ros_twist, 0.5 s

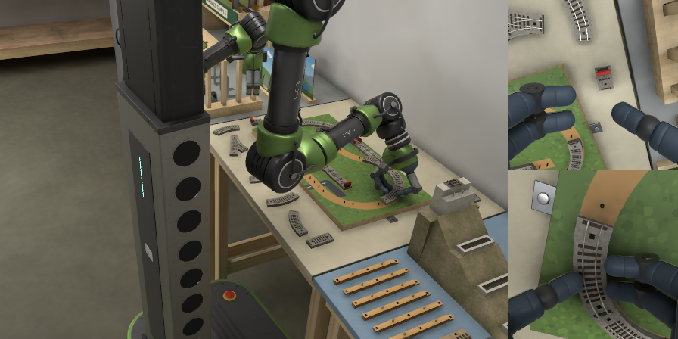R 404 -266 878, 1 -4 -100, -27 96 -4, 17, tips 0 -17 129, 12 17 130, -12 17 131. L 300 270 974, 0 0 -100, 50 87 0, 28, tips 0 23 130, 12 -22 131, -12 -22 131. Base. Camera -514 -960 1663, 47 69 -55, 84 -54 4

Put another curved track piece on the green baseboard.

right_twist: {linear: {x: 0.000, y: 0.000, z: -0.005}, angular: {x: 0.00, y: 0.00, z: 0.00}}
right_gripper: {position: 0.002}
right_thumb: {thumb_x: 0.000, thumb_y: -0.012, thumb_z: 0.004}
right_index: {index_x: 0.000, index_y: 0.004, index_z: 0.003}
right_middle: {middle_x: 0.000, middle_y: 0.006, middle_z: 0.004}
left_twist: {linear: {x: 0.000, y: 0.000, z: 0.000}, angular: {x: 0.00, y: 0.00, z: 0.00}}
left_gripper: {position: 0.028}
left_thumb: {thumb_x: 0.000, thumb_y: 0.000, thumb_z: 0.000}
left_index: {index_x: 0.000, index_y: 0.000, index_z: 0.000}
left_middle: {middle_x: 0.000, middle_y: 0.000, middle_z: 0.000}
cmd_vel: {linear: {x: 0.000, y: 0.000}, angular: {z: 0.000}}
